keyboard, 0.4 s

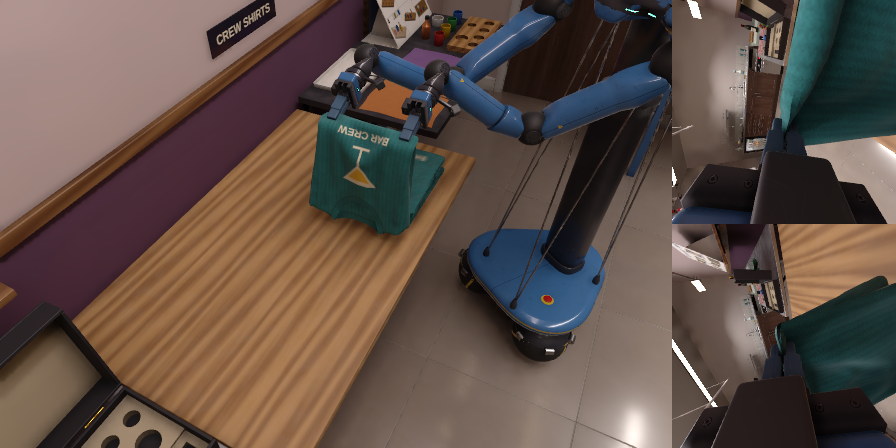R -33 788 1220, -44 37 -82, 18 93 33, 7. L 156 789 1113, -45 38 -81, 18 93 33, 8. Base. Camera 1144, -2 70 71, 100 3 0

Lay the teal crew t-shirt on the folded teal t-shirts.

R> d12 f2 w19 i1 x2 L> d13 f1 w20 q1 x3
